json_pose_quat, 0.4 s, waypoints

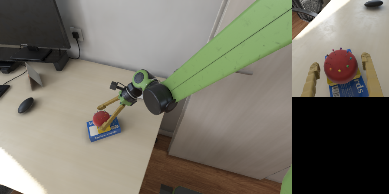R 285 608 837, -41 62 -67, 83 55 1, 96. Camera -33 339 1373, 68 16 -72, 29 -96 5
{"arm": {"position": [0.285, 0.608, 0.837], "rotation": [0.359, -0.430, -0.805, -0.196], "gripper": 0.096}}

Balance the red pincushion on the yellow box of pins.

{"arm": {"position": [0.306, 0.573, 0.887]}}
